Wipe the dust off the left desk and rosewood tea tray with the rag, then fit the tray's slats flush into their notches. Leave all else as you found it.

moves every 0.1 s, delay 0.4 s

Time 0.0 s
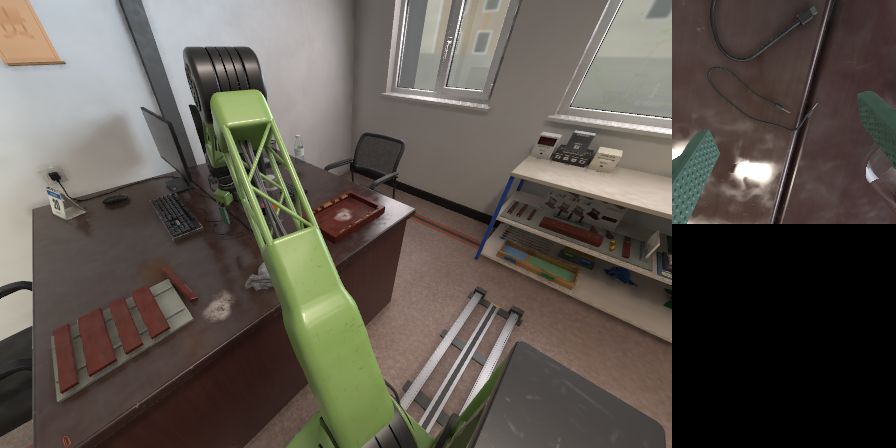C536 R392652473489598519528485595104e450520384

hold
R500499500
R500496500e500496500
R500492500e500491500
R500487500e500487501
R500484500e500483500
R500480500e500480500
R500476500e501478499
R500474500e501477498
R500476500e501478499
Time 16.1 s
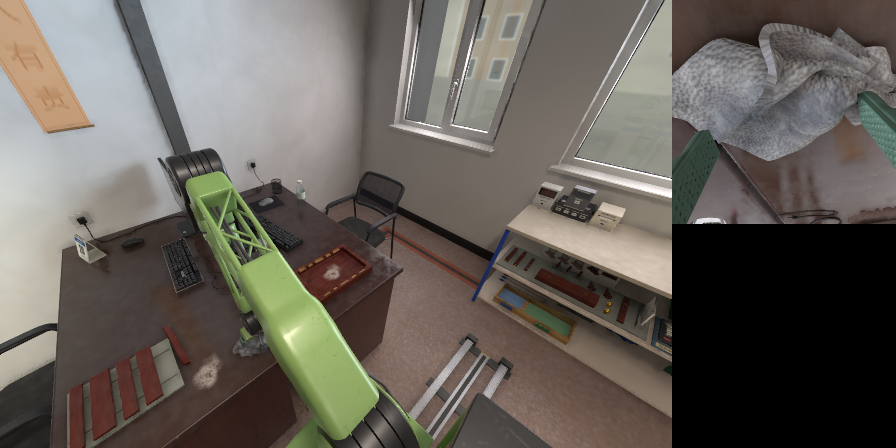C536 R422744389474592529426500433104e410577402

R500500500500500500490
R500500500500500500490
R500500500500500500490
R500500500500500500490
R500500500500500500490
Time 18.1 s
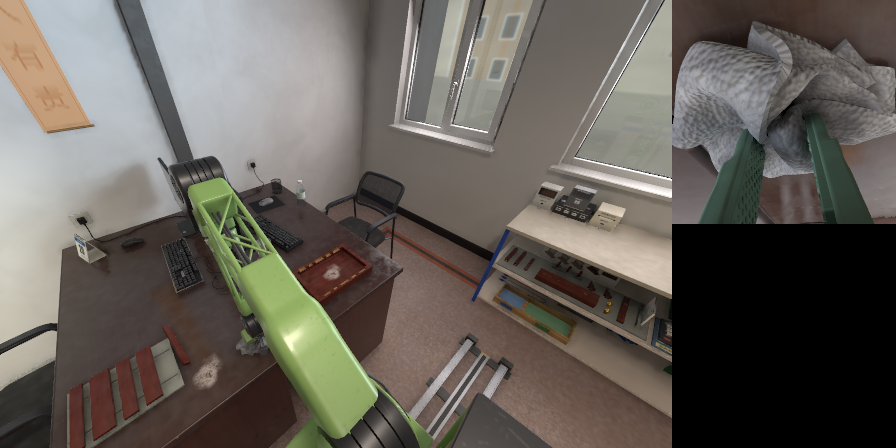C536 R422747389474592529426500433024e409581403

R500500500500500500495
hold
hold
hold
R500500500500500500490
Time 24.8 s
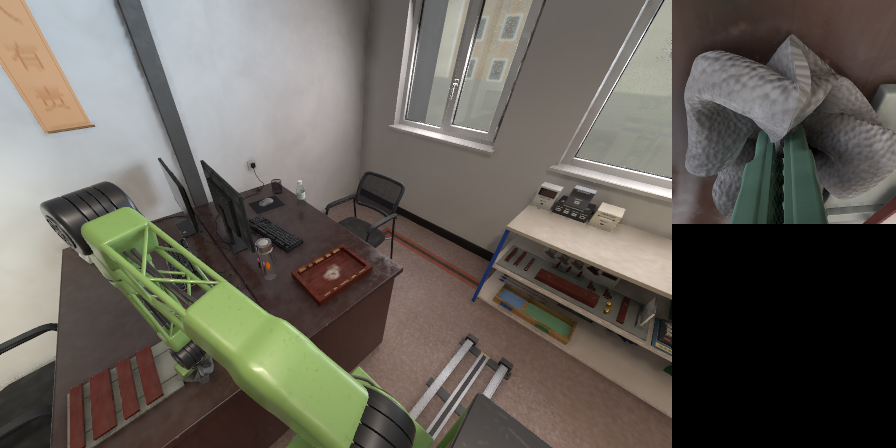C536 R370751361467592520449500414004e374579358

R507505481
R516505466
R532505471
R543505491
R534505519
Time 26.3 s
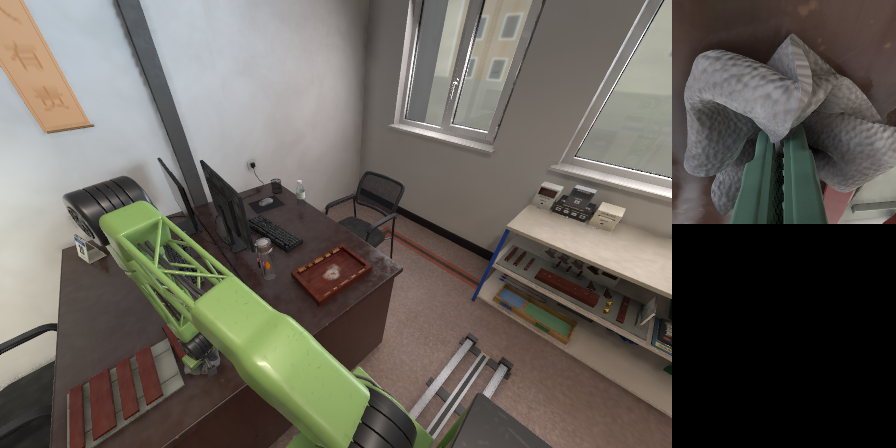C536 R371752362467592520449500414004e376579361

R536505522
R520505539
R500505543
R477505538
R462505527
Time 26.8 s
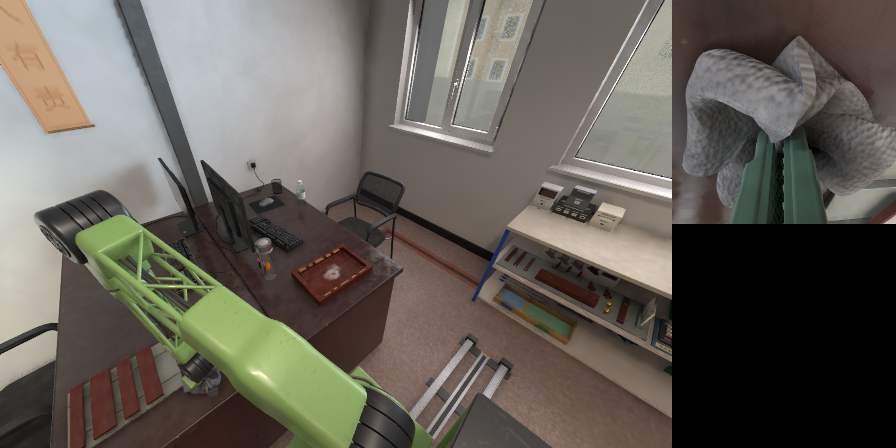C536 R385752358466592519449499414004e374583361

R463505498
R473505469
R489505454
R505505455
R526505467
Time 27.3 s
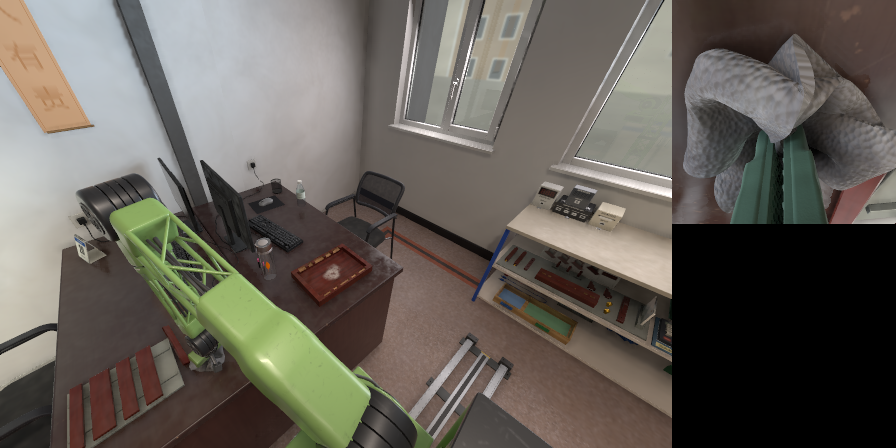C536 R373752367467592520449500414004e379579366

R540505484
R536505513
R522503535
R510489530
R503473513
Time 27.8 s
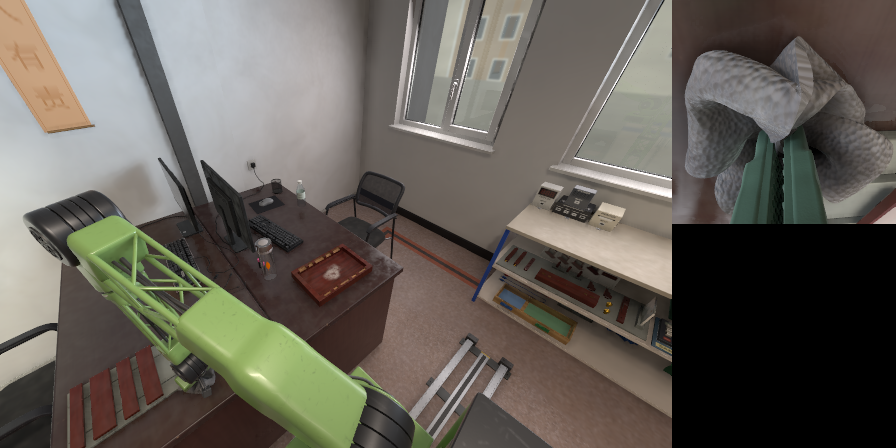C536 R383751352466592520449500414004e371583354

R502458505501501500500
R505453510500502500500
R511458522500504500500
R516467532500506500500
R520479541500508500500
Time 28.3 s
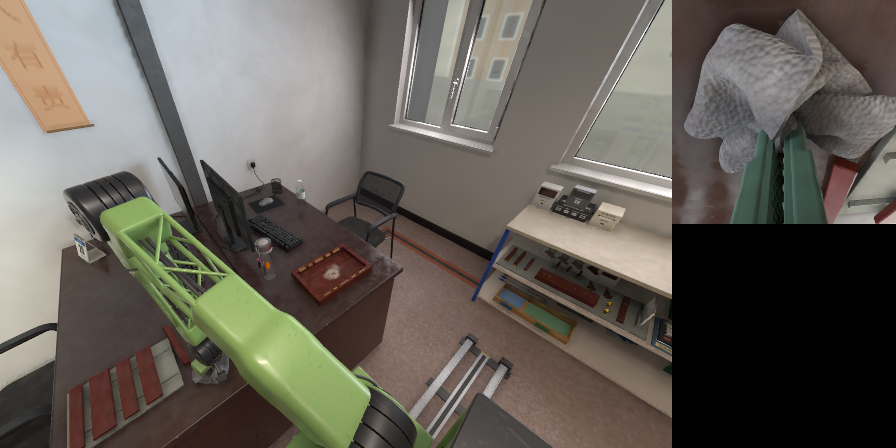C536 R387741362467592520448500414004e383571365

R522487545501509500500
R522491546501509500500
R522492546501509501500
R523491546501509501500
R523491546501509500500
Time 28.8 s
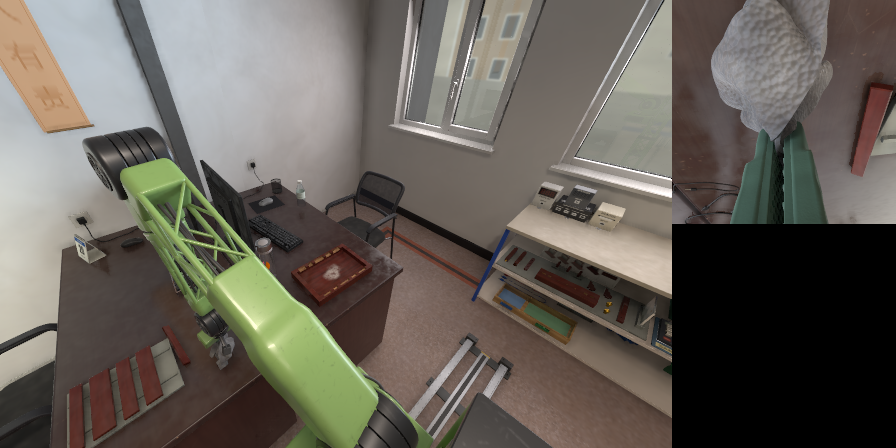C536 R397725382470592525437500422004e402553375

R522491546500509500500
R523491546500509500500
R523491546501509500500
R523492545501509500500
R522492545501509500500
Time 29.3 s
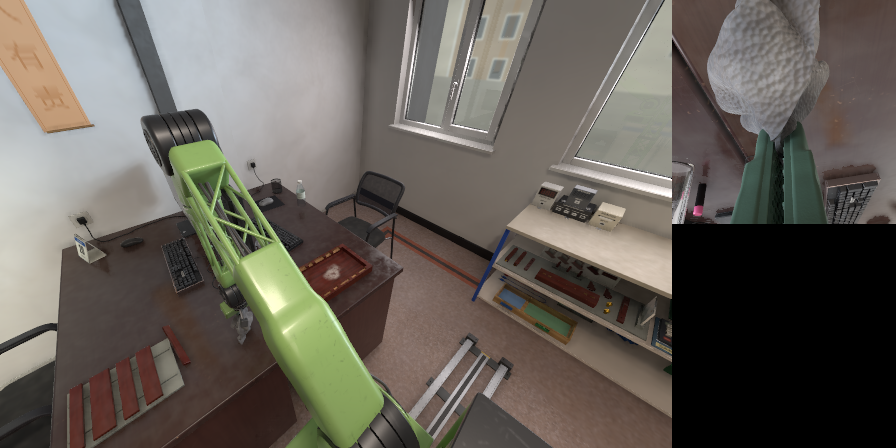C536 R408720407473592530425500433004e421547390

R522492543501509501500
R518493535501508501500
R513495526500506500500
R506497514
hold
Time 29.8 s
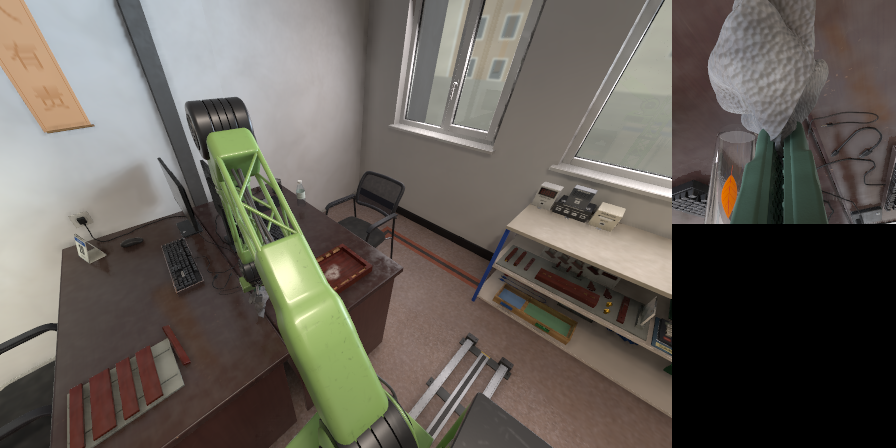C536 R419716429477591534416500445004e438543400

R500500500501500500500
hold
hold
hold
hold
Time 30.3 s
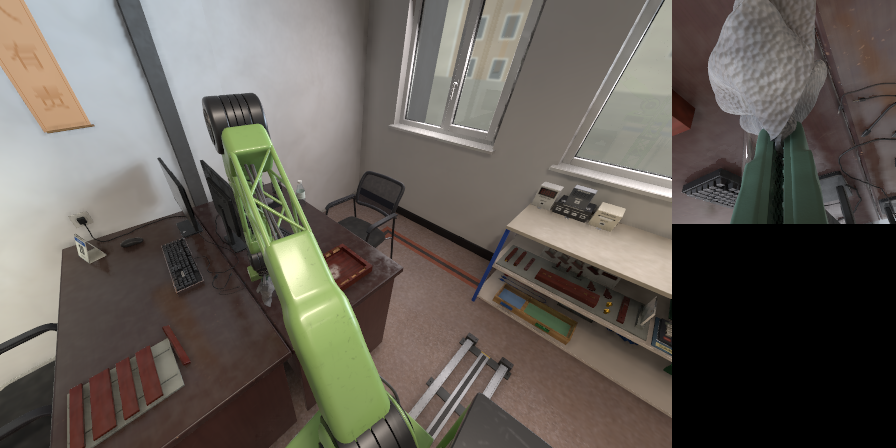C536 R422715436479591536414500449004e443542402

hold
hold
B500500497
B500500486
B500500469
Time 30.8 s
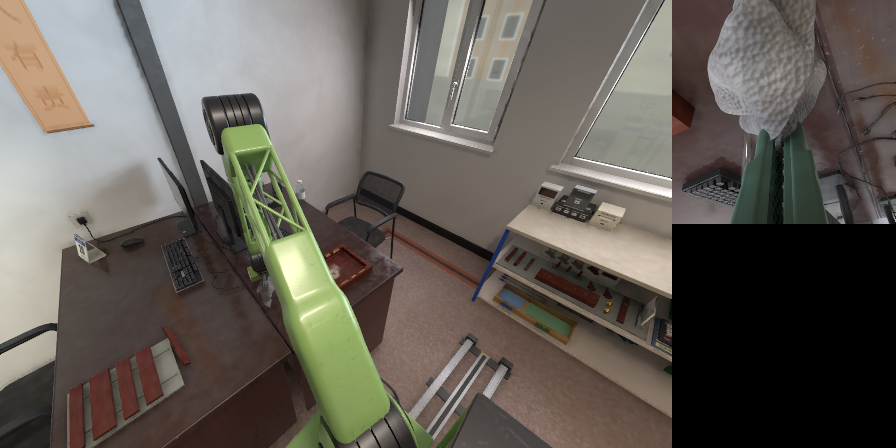C536 R422715436479591536414500449004e443542402

B500500453
B500500442
B500500435
B500500432
B500500434
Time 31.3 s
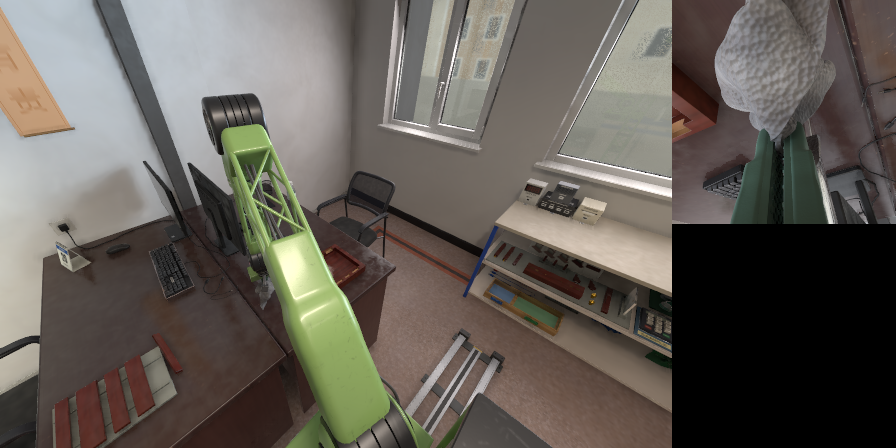C536 R423715436479591536414500449004e443542402

B500500442
B500500455
B500500470
B500500486
hold
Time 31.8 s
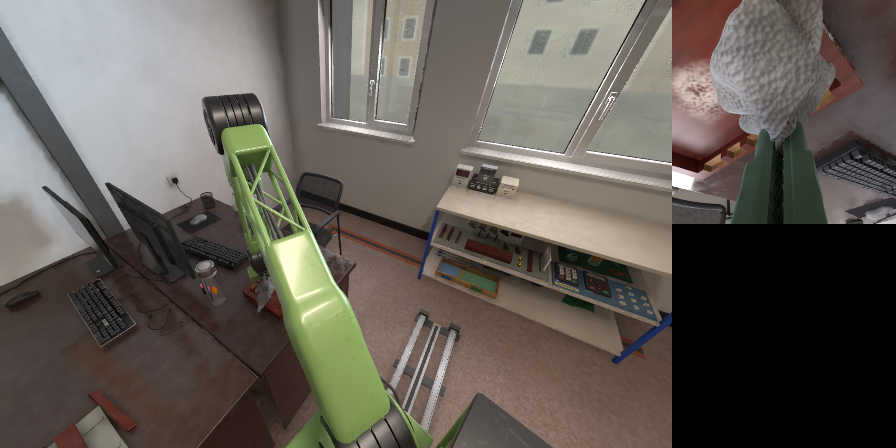C536 R422715436479591536414500449004e443542402

hold
hold
hold
R500500500
hold
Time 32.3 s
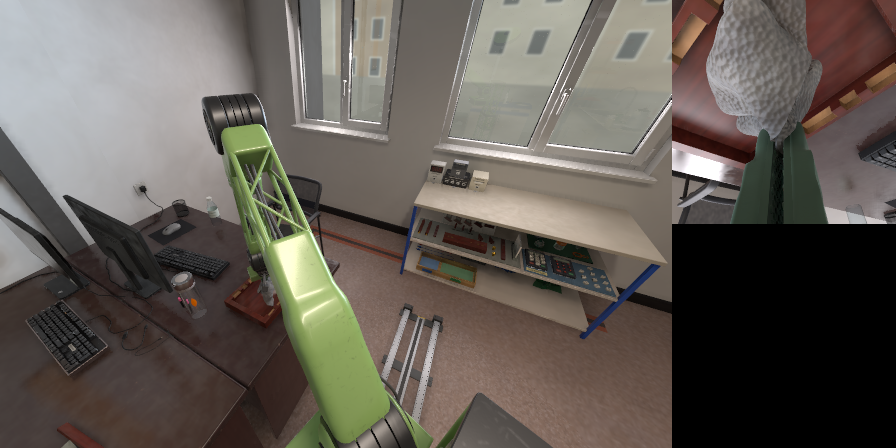C536 R422715436479591536414500449004e443542402

hold
hold
hold
hold
R494508512
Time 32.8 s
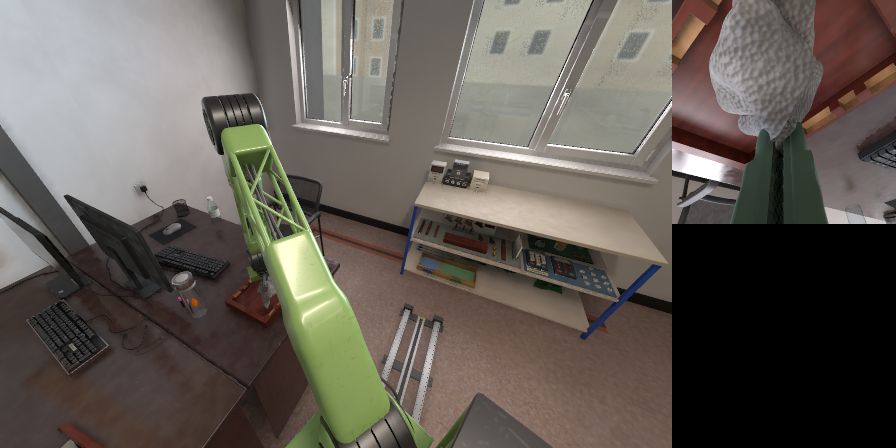C536 R422715436479591536414500449004e443542402

R488517523
R486529526
R489536522500501500500
R493543514
R497545506
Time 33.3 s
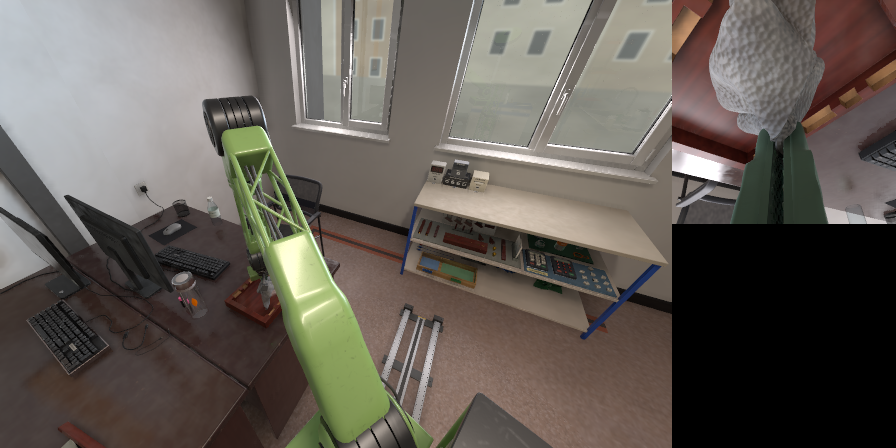C536 R420718441479591536414500449004e442546404

R499540501
R500533500
R500527500
R503522501
R518513507
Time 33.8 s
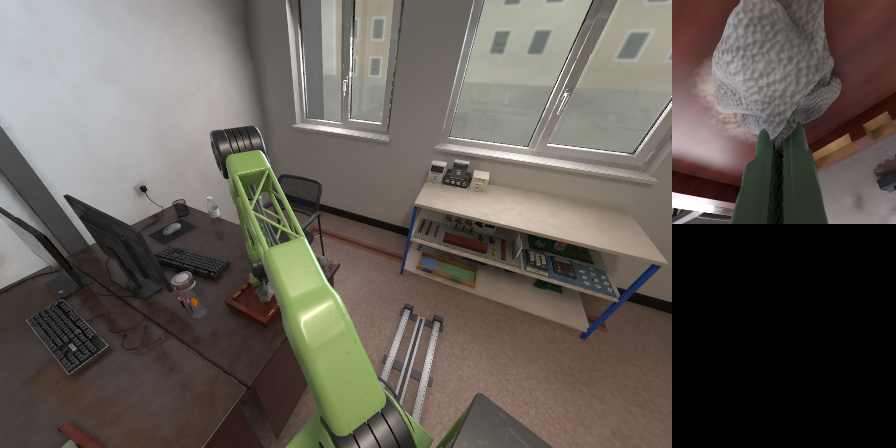C536 R416742447479591536413500450004e435567415

R533506515
R527506527
R510505534
R492505539
R480504536
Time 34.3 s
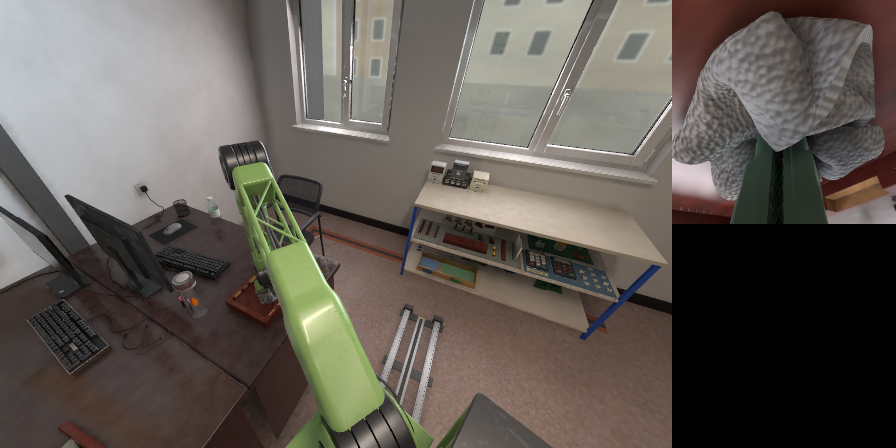C536 R423748451479591536413500450004e440575422

R472504511
R469504482
R478504465
R494504461
R517504466
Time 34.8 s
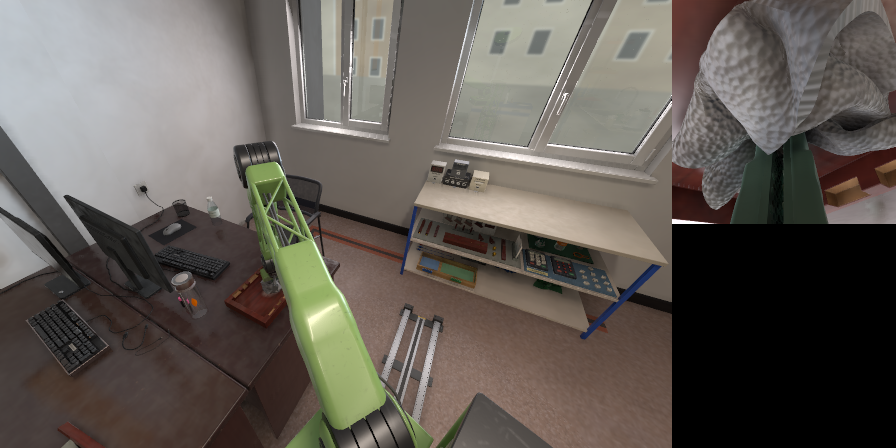C536 R417748464479591536413500450004e441577424

R533505477
R536505502
R529504527
R512505542
R495505544
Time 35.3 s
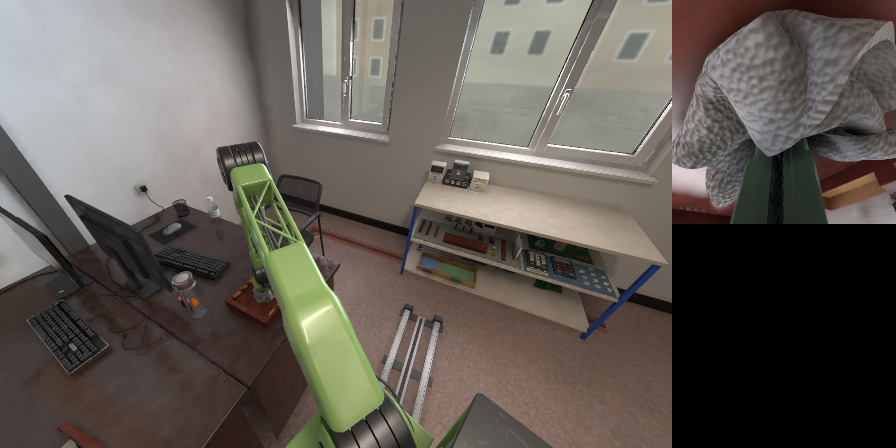C536 R422748449479591537413500450004e437575421

R472504529
R458504508
R464504483
R481504463
R500504453
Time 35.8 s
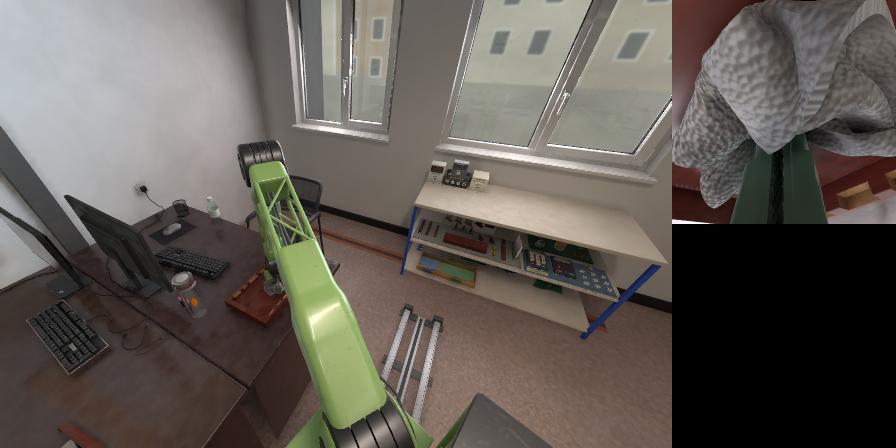C536 R420748465479591536413500450004e444576425

R513505454
R529504477
R539504504
R532505528
R515505541
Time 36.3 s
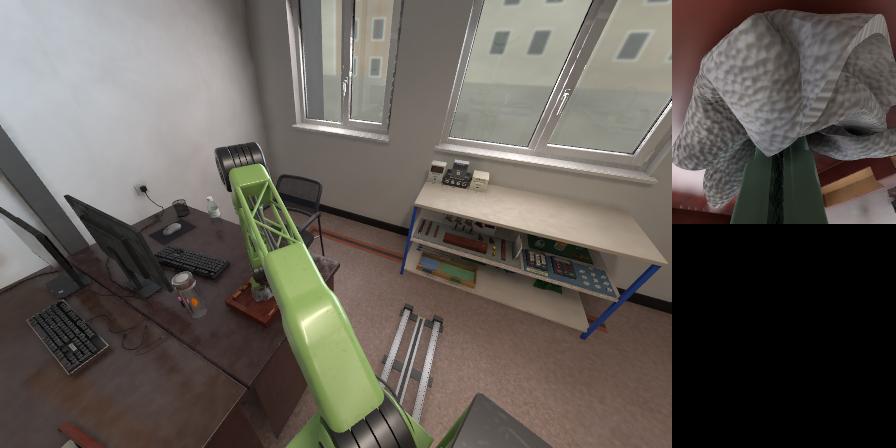C536 R417748447479591537413500450004e433575419

R494505546
R479505542
R467504516
R463504490
R473504484
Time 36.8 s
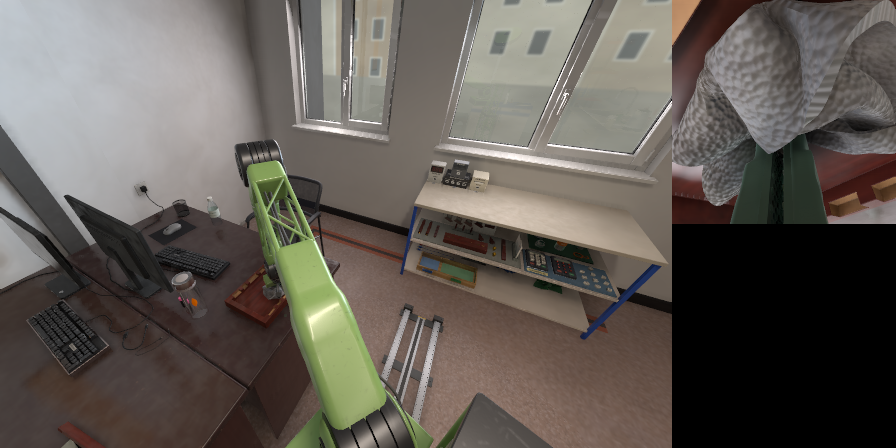C536 R424748464479591536413500450004e445576426

hold
hold
hold
hold
R499505481
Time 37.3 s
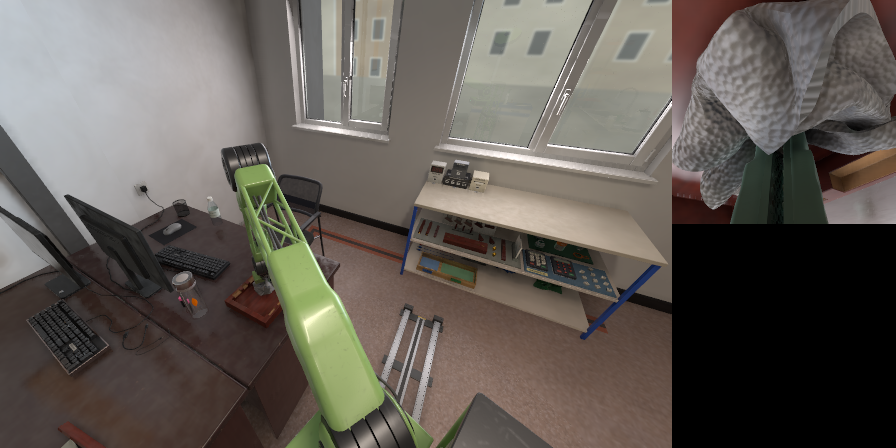C536 R413748462479591537413501450004e436577421

R501505464
R516505458
R531505468
R538505495
R534505524
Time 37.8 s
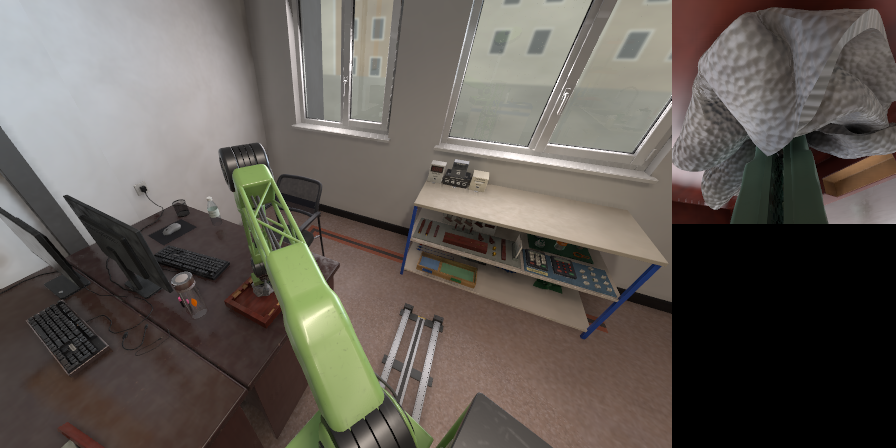C536 R413748455479591537413500450004e434576419

R519505541
R499505545
R474505536
R460505522
R463505492
